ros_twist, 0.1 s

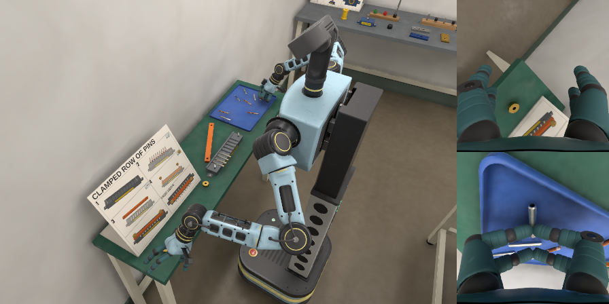R 455 -469 10, 40 22 -89, -49 87 0, 0, tips 19 -7 109, 19 7 109, -19 6 108, -19 -6 108. L 240 599 84, 23 50 -84, 50 68 54, 112, tips 19 66 131, 19 -66 131, -19 -66 131, -19 66 131. Base. Camera -191 911 1134, 37 -59 -72, -85 -53 1

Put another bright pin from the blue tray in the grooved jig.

right_twist: {linear: {x: -0.001, y: 0.003, z: 0.020}, angular: {x: 0.00, y: 0.00, z: 0.00}}
right_gripper: {position: 0.000}
right_thumb: {thumb_x: 0.000, thumb_y: 0.000, thumb_z: 0.000}
right_index: {index_x: 0.000, index_y: -0.017, index_z: -0.009}
right_middle: {middle_x: 0.000, middle_y: 0.000, middle_z: 0.000}
right_ring: {ring_x: 0.000, ring_y: 0.000, ring_z: 0.000}
left_twist: {linear: {x: 0.000, y: 0.000, z: 0.000}, angular: {x: 0.00, y: 0.00, z: 0.00}}
left_gripper: {position: 0.112}
left_thumb: {thumb_x: 0.000, thumb_y: 0.000, thumb_z: 0.000}
left_index: {index_x: 0.000, index_y: 0.000, index_z: 0.000}
left_middle: {middle_x: 0.000, middle_y: 0.000, middle_z: 0.000}
left_ring: {ring_x: 0.000, ring_y: 0.000, ring_z: 0.000}
cmd_vel: {linear: {x: 0.000, y: 0.000}, angular: {z: 0.00}}
